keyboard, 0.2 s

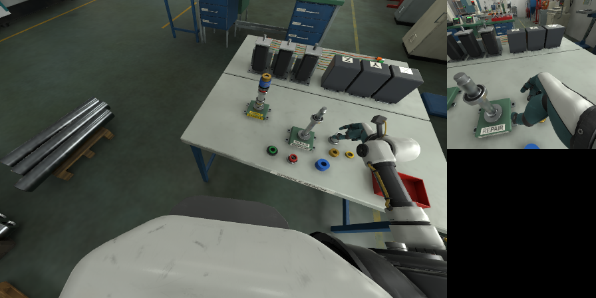R 516 540 402, -44 77 47, 73 0 68, 34, tips 15 13 124, 15 80 125, 6 43 74, -10 40 66, -21 39 60. Base. Camera 693, 0 86 51, 100 0 0

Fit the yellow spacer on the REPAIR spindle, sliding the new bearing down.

> d36 f19 s18 e7 x9 thumb 0 3 0 index 0 -5 0 middle 0 -1 1 ring 0 1 1 little 0 0 -1
